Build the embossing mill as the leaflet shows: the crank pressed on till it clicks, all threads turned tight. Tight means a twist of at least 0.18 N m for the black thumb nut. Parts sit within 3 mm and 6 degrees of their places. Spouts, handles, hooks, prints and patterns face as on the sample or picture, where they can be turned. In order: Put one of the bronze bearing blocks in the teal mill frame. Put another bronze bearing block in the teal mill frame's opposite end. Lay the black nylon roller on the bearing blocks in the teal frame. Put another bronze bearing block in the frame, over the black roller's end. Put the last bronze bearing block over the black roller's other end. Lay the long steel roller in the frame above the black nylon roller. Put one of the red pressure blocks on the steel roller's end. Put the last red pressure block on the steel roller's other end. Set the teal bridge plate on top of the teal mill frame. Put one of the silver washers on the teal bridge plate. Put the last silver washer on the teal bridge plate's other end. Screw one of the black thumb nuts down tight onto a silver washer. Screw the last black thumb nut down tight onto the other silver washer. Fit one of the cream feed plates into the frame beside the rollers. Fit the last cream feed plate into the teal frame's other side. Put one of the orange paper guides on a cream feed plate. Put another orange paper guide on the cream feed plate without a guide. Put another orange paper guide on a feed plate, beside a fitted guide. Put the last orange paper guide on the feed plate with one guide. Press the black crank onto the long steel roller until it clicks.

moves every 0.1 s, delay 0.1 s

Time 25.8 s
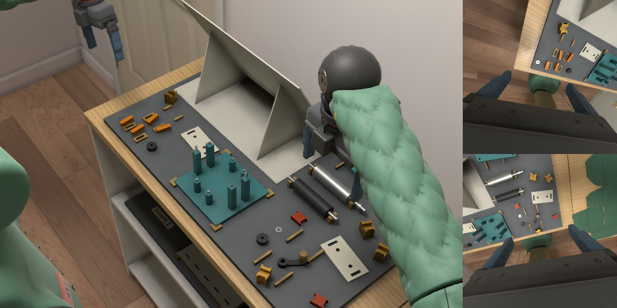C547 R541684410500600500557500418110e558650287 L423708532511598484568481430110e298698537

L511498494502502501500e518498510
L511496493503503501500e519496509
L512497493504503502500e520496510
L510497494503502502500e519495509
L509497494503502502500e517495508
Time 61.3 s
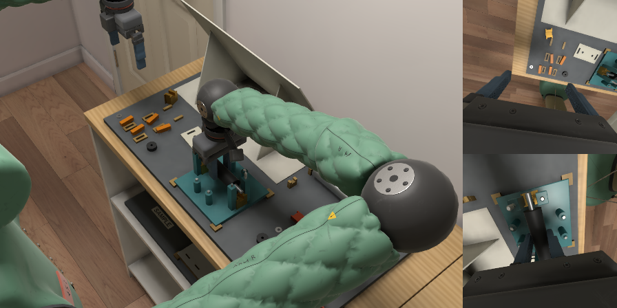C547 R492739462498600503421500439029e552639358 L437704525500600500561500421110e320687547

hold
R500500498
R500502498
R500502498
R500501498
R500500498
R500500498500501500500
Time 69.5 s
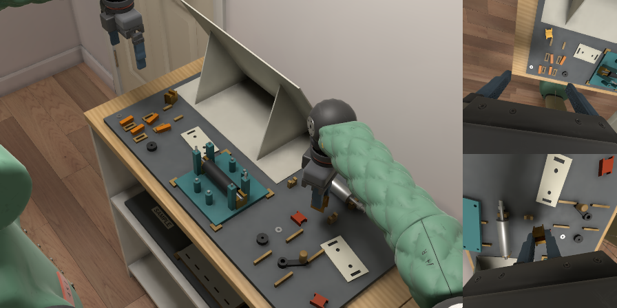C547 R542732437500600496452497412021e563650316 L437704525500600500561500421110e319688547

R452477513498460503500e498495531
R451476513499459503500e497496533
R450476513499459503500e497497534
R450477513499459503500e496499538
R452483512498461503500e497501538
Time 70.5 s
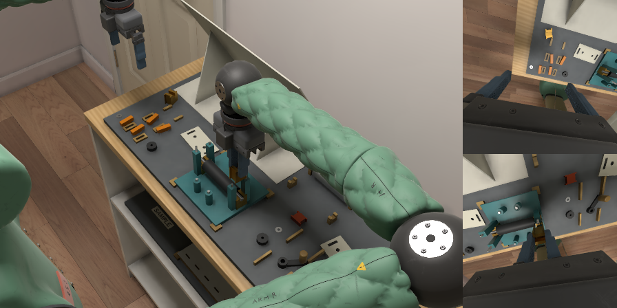C547 R502724449499599490561493421021e560648343 L438704525500600500561500421110e320687547

R499502498501500500500
hold
hold
hold
hold
hold
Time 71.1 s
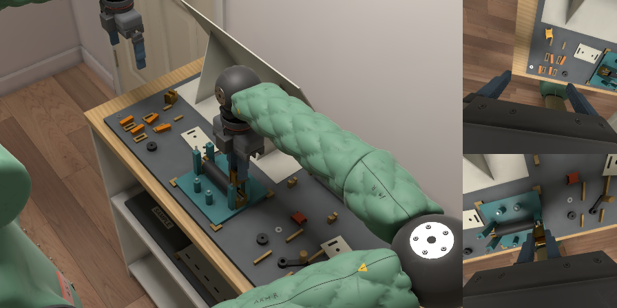C547 R501726449499600491561493421021e561650344 L437704525500600500561500421110e320687547

hold
R500499499
R500501499500500499500
R501502499
hold
R502500498
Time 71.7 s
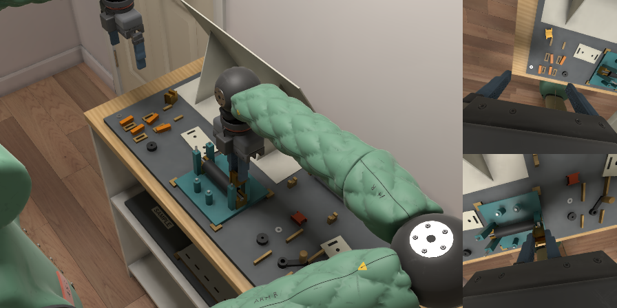C547 R502727449500600490561493421021e561650344 L437704525500600500561500421110e320687547

R502500498
R502501498502500500500
R500500498504500499500
R500501498506500498500
R500502497506500498500
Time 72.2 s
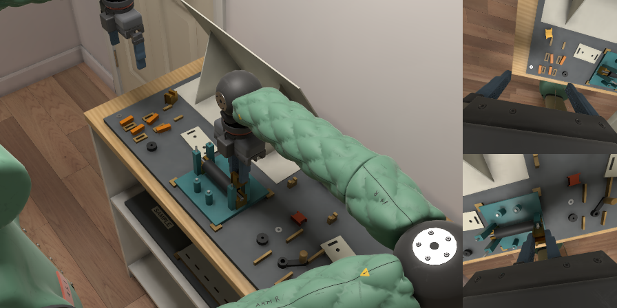C547 R502728449500600494561495421021e561651342 L437704525500600500561500421110e320687547

R500503497505500499500
R500504498
R500504498
R500504498499500499500
R500504498e499501507
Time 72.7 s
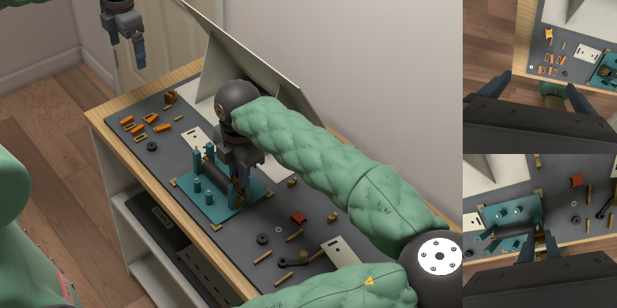C547 R502730448501600500561499421021e562652340 L437704525500600500561500421110e320687547

R500505498
R500504498
R500505498
R501505498
R500505498499500499500
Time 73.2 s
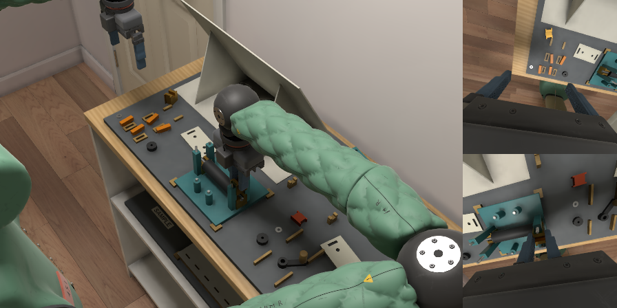C547 R502734448502600500561499421021e563653341 L437704525500600500561500421110e320687547

R500505498
R500505498
R501505498501500501500
R500504498
R500503498
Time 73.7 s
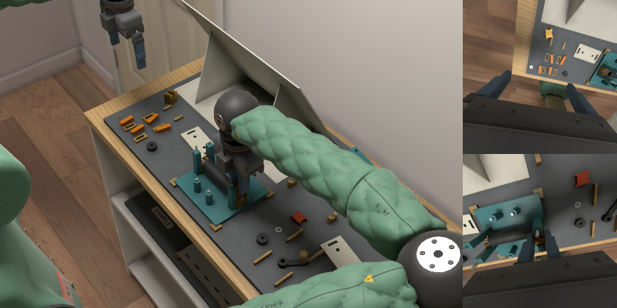C547 R502737448501600500561499421021e563655341 L437704525500600500561500421110e320687547

R500501498500500500500
hold
hold
R500499498500500499510
R500499498500500499509
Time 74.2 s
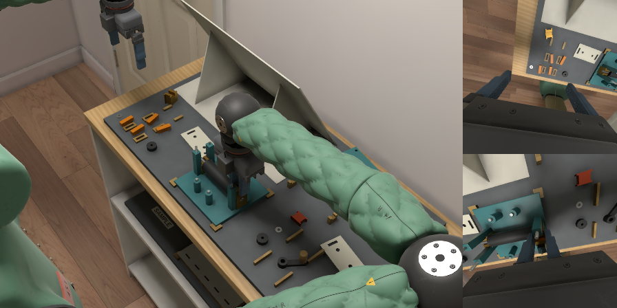C547 R502737448501600501561500421021e564656341 L437704525500600500561500421110e320687547

hold
hold
hold
hold
R500490499 L504506501502499499500
R500480498e497492499 L509514504504497498460
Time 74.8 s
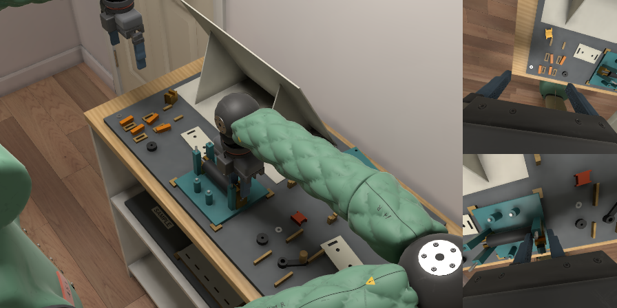C547 R502736448501600500561499421030e563655341 L438705525501600501562500421110e320688547

R503468493e497488490 L514524507505494496460
R508464487e498488481 L518531509506492495460
R517469474e501494467 L522537511508490493460
R525479464500500501500e503502457 L524539512509490493460
R530487458e504508449 L523539512508490492464
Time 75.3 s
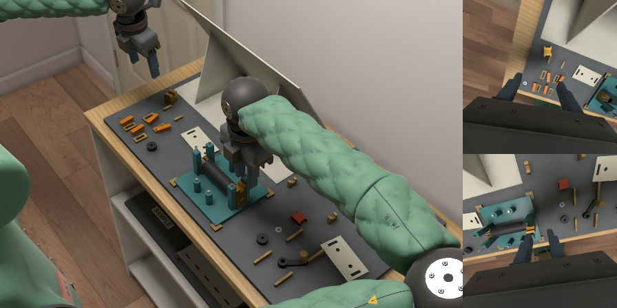C547 R509722439501600501561500421030e563650325 L448723531509599513573503431066e322691548

R530490456e502510449 L522537512507491492500
R529492456e501512449 L518533511507492493500
R529491457499500500500e499513450 L514526508506494494500
R529492457e497514450 L508520505503496496500
R529492457e495514452 L504513502502498498500
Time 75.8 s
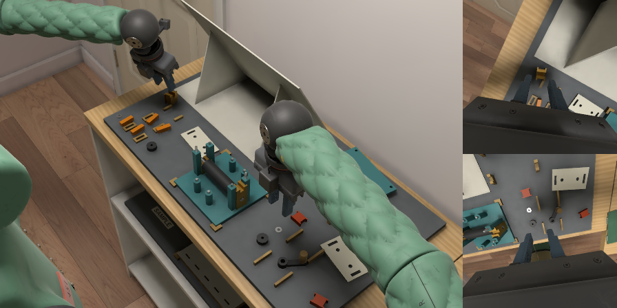C547 R523718419500600500561500421030e563654302 L456738536517596524581501441034e324693549

R529492459e493513455 L502506500501499499500
R528493459e492515456
R524495464e492515463
R519497471e494514472
R513501480e496510482
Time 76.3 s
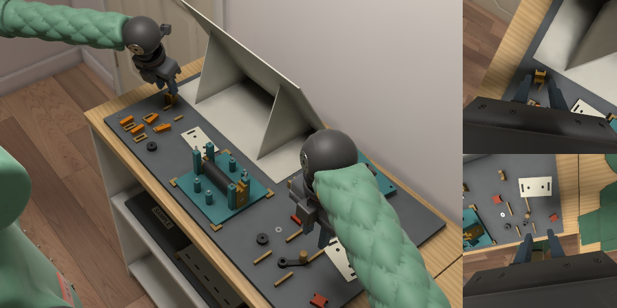C547 R537715399500600500561500421030e558662276 L457741536517595525581501442034e324694550

R508504487
R504503494
R501500497500500501500
hold
R499499499500500500500
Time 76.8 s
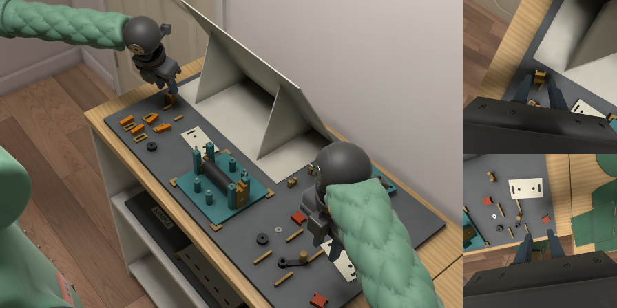C547 R541717394499600500561500421030e557665269 L457741537517595525581500442034e325695550

hold
hold
hold
hold
L501503500500496499500
L502508502500493499500
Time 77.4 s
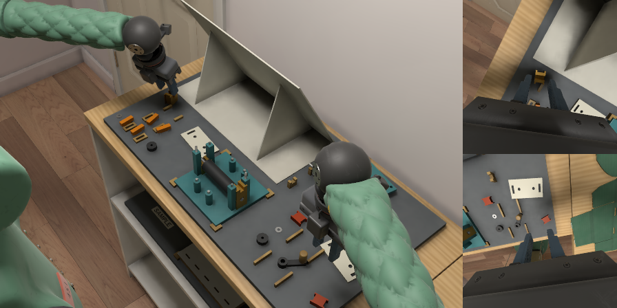C547 R540717394500600500561500421030e557665269 L457741537517595525582500442034e325695550

L502512503500494500500
L502513503
L502509502
hold
hold
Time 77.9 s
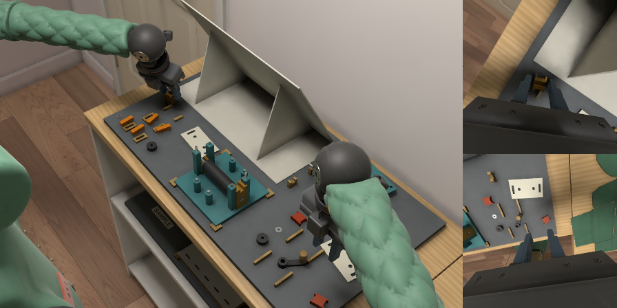C547 R540717394500600500561500421030e557665269 L459747538516595526586500448034e326696550

L499498499500500500466
hold
L500499499
hold
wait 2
L500490497
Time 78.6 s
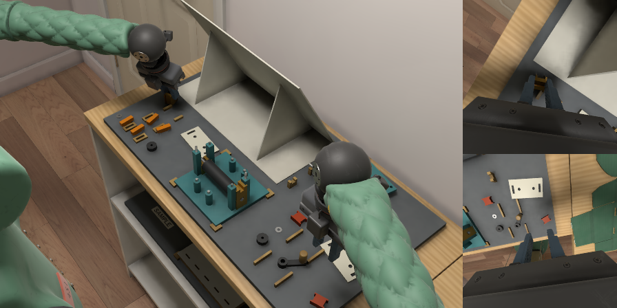C547 R540717394500600500561500421030e557665269 L458747538516595526586500448021e326696550

L502480492500501500500
L506473481500503500500
R500498498 L511471469500506501500e526487506
L515473459500507502500e535484508
L517477453500508503500e541485509
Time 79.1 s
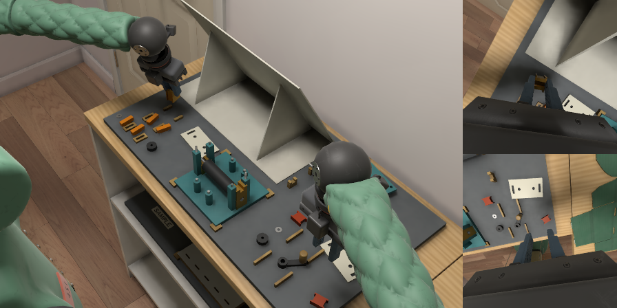C547 R541716394500600500561500421030e557665269 L462737529517595525582501443021e331693551

L518481452500508503500e546486508
L518482451500508502500e546486507
L518481450500508502500e549483505
L518481450500508502500e551481503
L518481451500508502500
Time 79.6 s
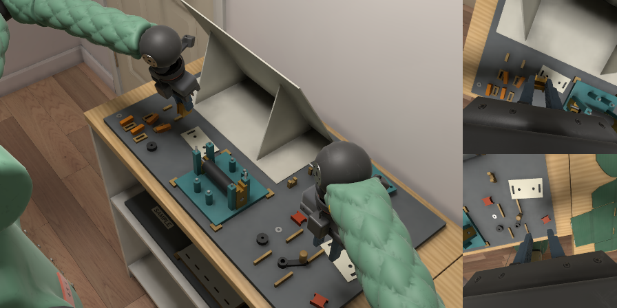C547 R541717394500600500561500421030e557665269 L471728505515596523573505432021e352684555

L518481450499508502500
L517483452499507502500
L516485455500507502500e550482495
L514495462500506501500
L510505471500505501500
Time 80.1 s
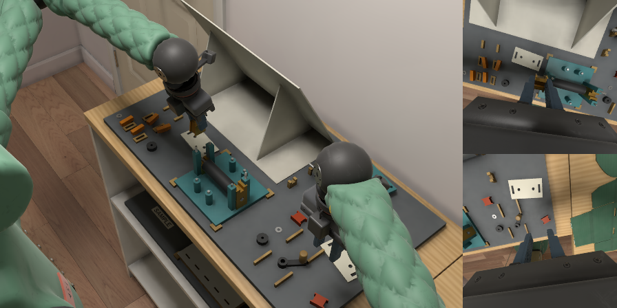C547 R541717394500600500561500421030e557665269 L481720480515597521563507423021e378674554

L505513483
L502513493
L499508499
hold
hold
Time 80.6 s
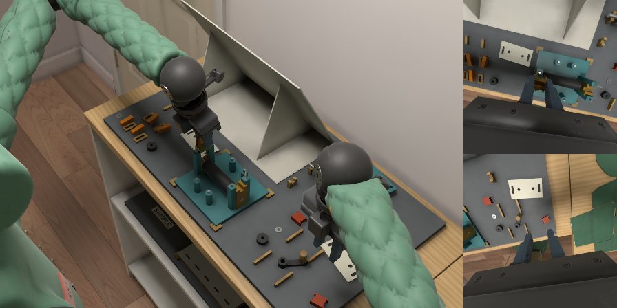C547 R541717394500600500561500421030e557665269 L483725474515597521561508421021e388675553

hold
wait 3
L498499502
hold
hold
hold
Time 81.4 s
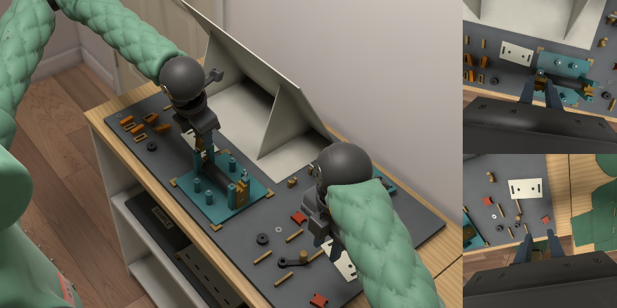C547 R541717394500600500561500421030e557665269 L483726474515597521561508421021e387675553

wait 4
L498500499499500499500
L499501499
hold
L499500501
hold
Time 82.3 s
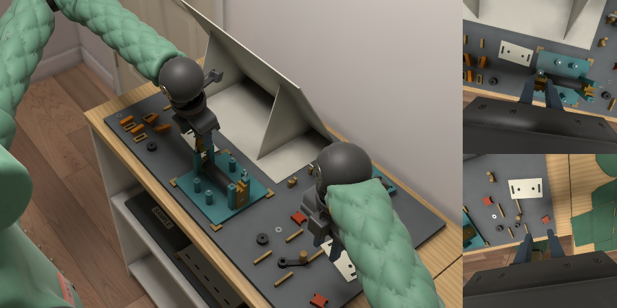C547 R541717394500600500561500421030e557665269 L483726474515597520561506421021e387676553

L499500501500500499500
L498500500500500496500
L497500500500500494500
L497502500500500493500
L497503500500500495500
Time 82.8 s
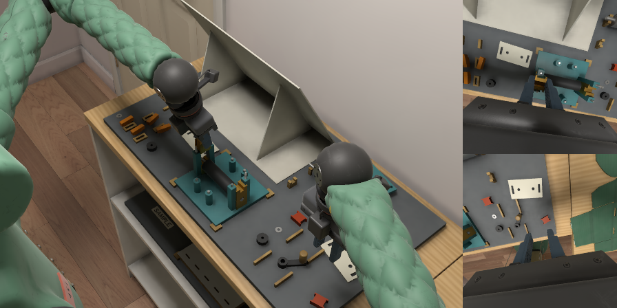C547 R541717394500600500561500421030e557665269 L483727474521596520561503421021e384677554

L498504500
L499505500
L499505500
L498504500
L498504500
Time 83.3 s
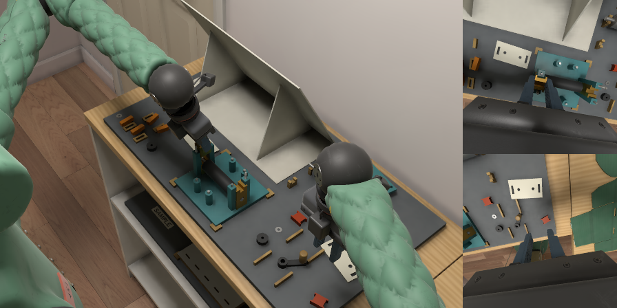C547 R541717394500600500561500421030e557665269 L483730474524595520561501421021e382680555

L498505500e503501499
L498505500
L498504500501500501500
L498505500
L498505500
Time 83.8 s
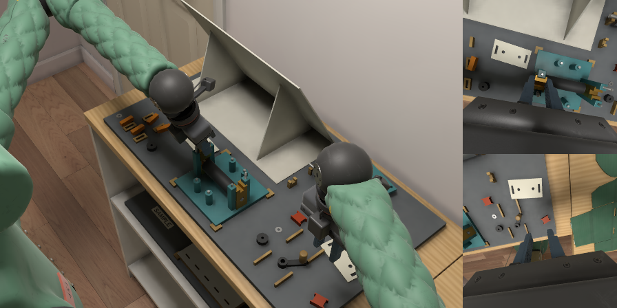C547 R541717394500600500561500421030e557665269 L483733474524595520561501421021e382680555

L498505500
L498504500500500500500
L498505500499500499500
L498504500
hold
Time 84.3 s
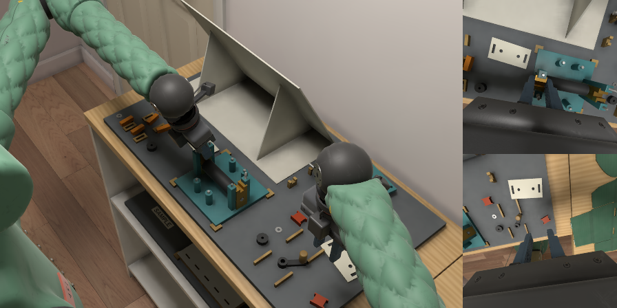C547 R541717394500600500561500421030e557665269 L483736474525595519561500421021e382682555

hold
L499499500500500500510
L499499500500500500509
hold
hold
hold
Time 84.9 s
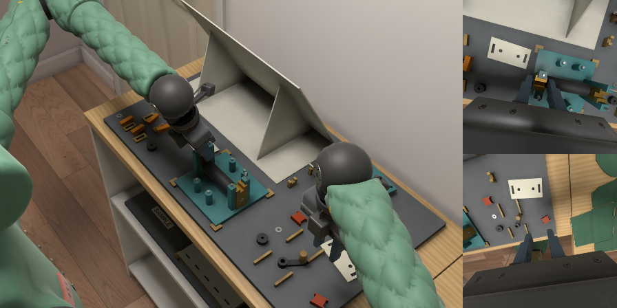C547 R541717394500600500561500421030e557665269 L483737475525595519561500421030e382682555

hold
R501502509501506500500 L499490500
R504505519501513501512 L498480501
R507509531501522502500 L494470506499500500500
R509512540502528502500e512494539 L488466512498500502500
R510515547502532502500e513493544 L479470524497500503500e464495500
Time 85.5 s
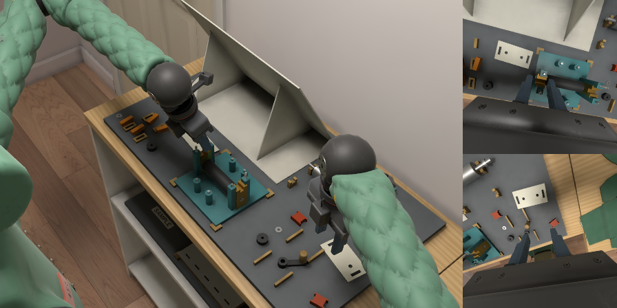C547 R543720404498600502541502409042e559664276 L481728476524595518561500421030e380680555

R511515549502534503500e512496546 L471481533496500505500e452502502
R511516552502536504500e512498549 L466487539496500506500e445509502
R512516552502536504500e510500549 L465491540496500506500e448513500
R513515551502536504500e509501548 L466492539496500506500e450513497
R513516550502536505500e508502549 L466492539496500506500e452513494
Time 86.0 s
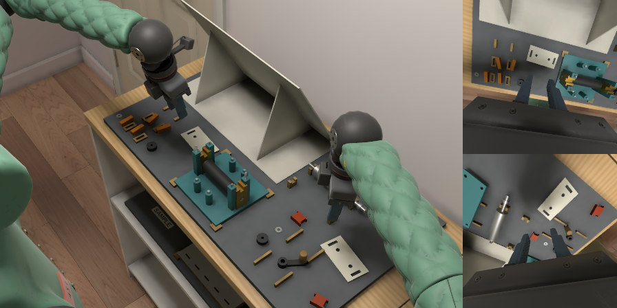C547 R550730433493600507473505404042e565661303 L464719496515598511561500421030e349682554

R512516548501535505500 L467492538496500506500e456511494
R512515546501533505500 L467492538496500506500
R511513540501529505500 L468492537496500506500
R509513533501524504500 L469492535496500506500
R506511521501516502500 L473494530497500505500
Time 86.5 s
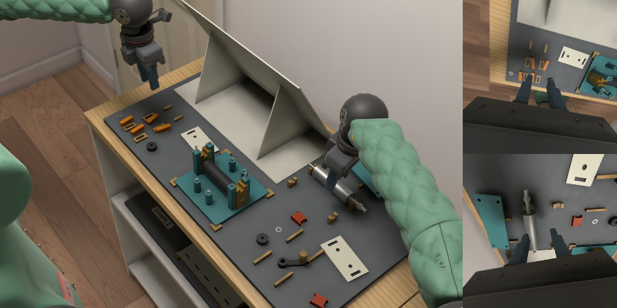C547 R556737454490599512429501430042e567662321 L449716515505600503561499421030e330687551

R504510512501510501500 L478496525498500504500
R502505504 L485500516
L491503509500500501500
R500499498500500500500 L495502504500500501500
hold
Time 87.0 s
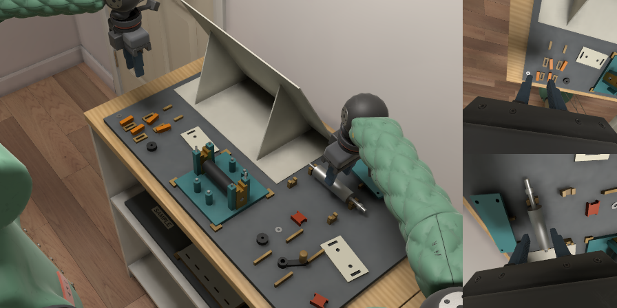C547 R557741459490598514421500439042e567663326 L440717525501600500561499421030e319691547

L500499499
hold
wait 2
L500498498
L501497497
hold
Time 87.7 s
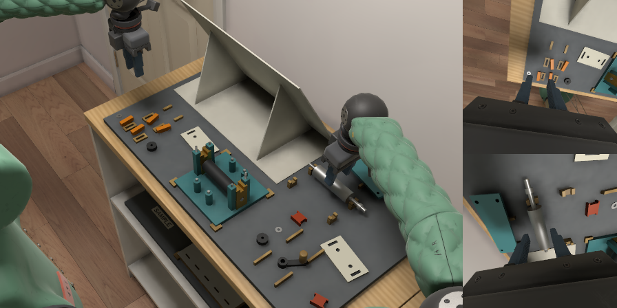C547 R557741459490599514421500439042e567663327 L440717525500600500561500421030e319691547

L500498497
hold
hold
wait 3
R499503499500499500500
R498507499
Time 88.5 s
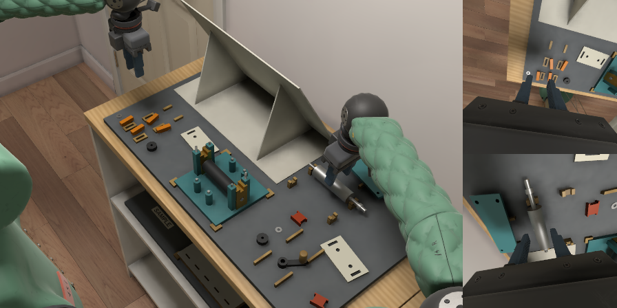C547 R557741459490599514421500439042e567664327 L440717525500600500561500421030e320691548

R497512500500499500500
R498514501e502508510
R498514501e501506510
R498510501
R499505500
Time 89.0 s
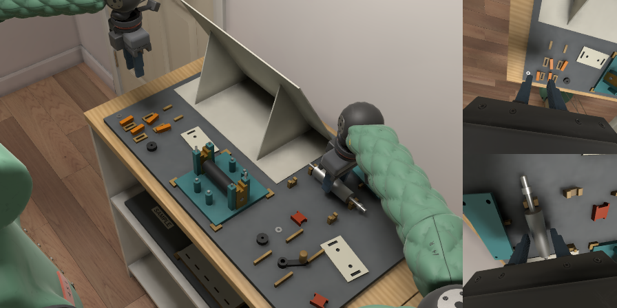C547 R556748460489599513421500438042e568665328 L440717525500600500561500421030e319691547

R500502499
hold
R499499498500500500460
R499498499500500500460
R499498499500500500460
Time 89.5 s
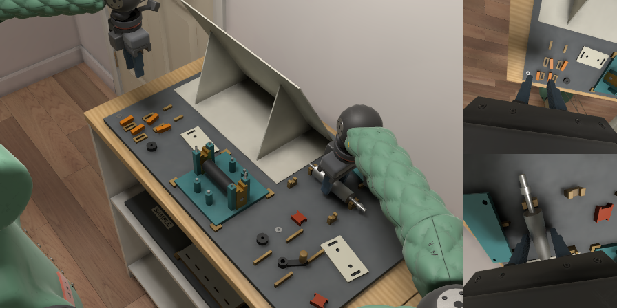C547 R556749460489599513422500438042e568666329 L440717525500600500561500421030e320691548

R500499499501500500464
hold
hold
R500499498500500501500
hold
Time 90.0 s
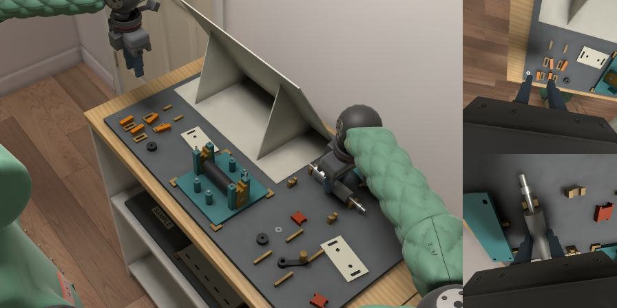C547 R556749460490599514421500438029e568666329 L440717525500600500561500421030e320691548

hold
R498490497
R496480493
R490470483
R485467472
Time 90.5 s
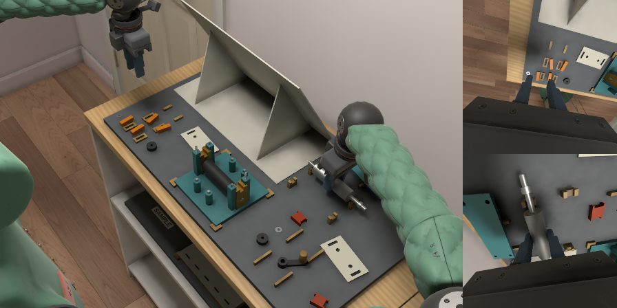C547 R555745458489598513421500438029e568665327 L440717525500600500561500421030e320691548

R478468464e496487470
R472472464e495486471
R462475474e495486482
R454478487500500501500e496488498
R451481501e496487514 L500499500
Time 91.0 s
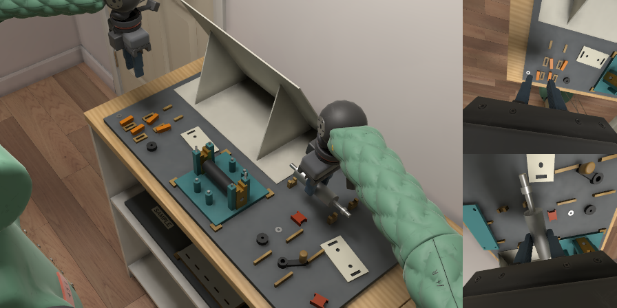C547 R538730443489598514421500438029e565656312 L440717525500600500561500421030e319691547

R449482510e496485524
R449484517501500500500e495485533
R450486519e494485537
R452487521501501501500e493486539
R451487522e492486542
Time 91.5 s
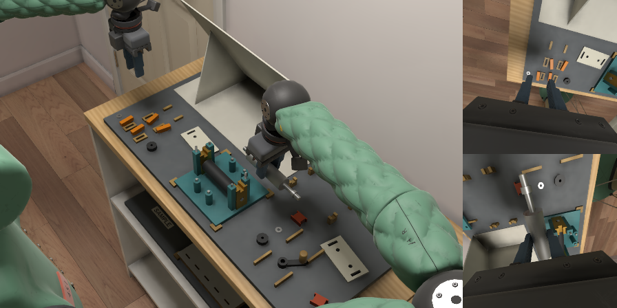C547 R512723452489598515421500439029e561646327 L440717525500600500561500421030e320691548

R453491521e491488543
R456497519e491491542
R468509514e495500534
R481520508e500508526
R492522502e503512517
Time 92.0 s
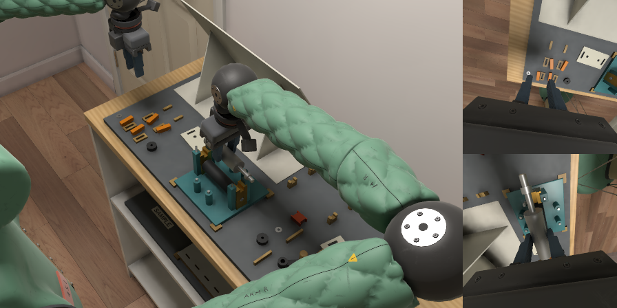C547 R493724461488598515421500439029e557641342 L440717525500600500561500421030e320691548

R498516499e503510510
R500508498
hold
hold
hold
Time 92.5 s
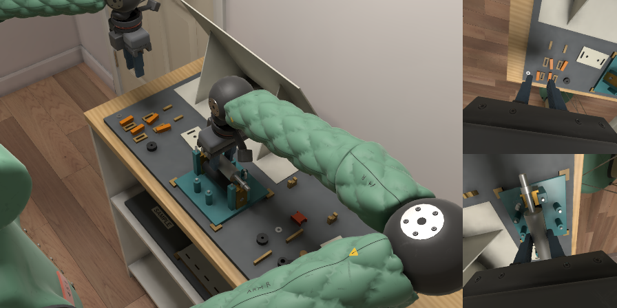C547 R492731461488598515421500439029e558644346 L440717525500600500561500421030e320691548

hold
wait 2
R499499499501500500500
R498501498
R499502498
R500501498
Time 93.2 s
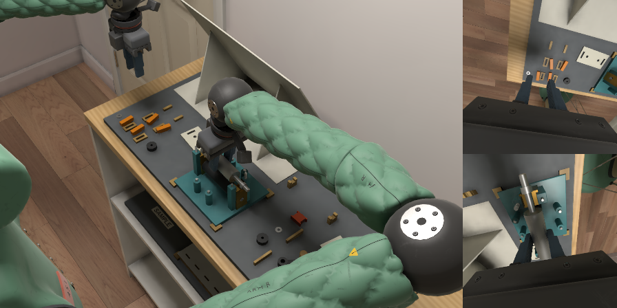C547 R492732461488598516421500439029e558645346 L440717525500600500561500421030e320691548

hold
R500499498
R500500498
R500502498499500499500
R499503499
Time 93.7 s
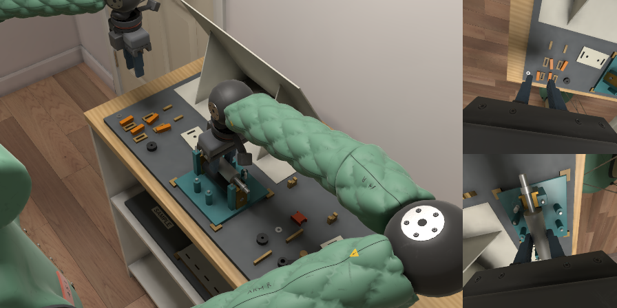C547 R492733461488598516421500439029e558645346 L440717525500600500561500421030e320691548

R499503499499500499500
R500504498
R500504498
R500504498
R500504499
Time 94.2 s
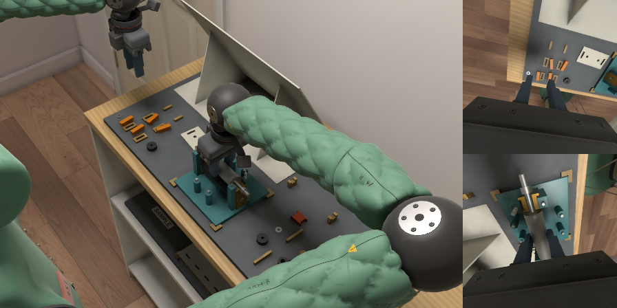C547 R492736461490598514421500439029e558646348 L440717525500600500561500421030e320691548

R499503499
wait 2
R500499498
hold
R500500498500500501510
R499500499500500500509
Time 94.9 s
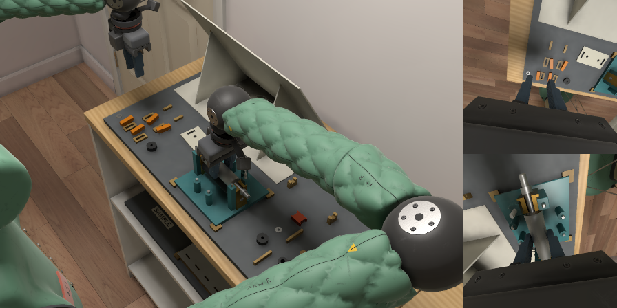C547 R492737461490598514421500439029e558646348 L440717525500600500561500421030e320691548

hold
hold
R500498498
hold
hold
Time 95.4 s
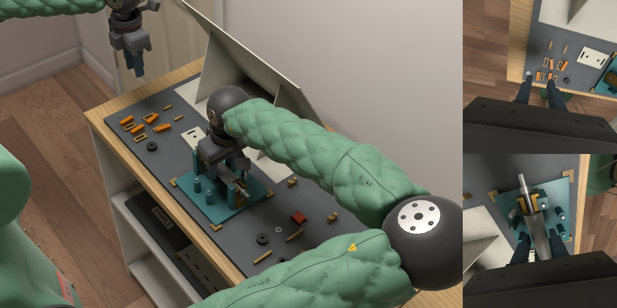C547 R492737461490599514421500439038e558646349 L440717525500600500561500421030e320691548

hold
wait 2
R500489499
R500478499e497493499
R500464499e495487495
R501456498e495486492
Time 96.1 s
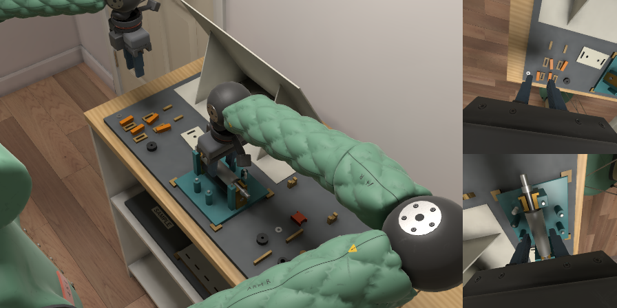C547 R492733461490599514421500439038e558644347 L440717525500600500561500421030e320691548

R507454495e496488487
R515460491499500500500e498490483
R527486484498500499500
R537511479497500498500
R540528477496499497500
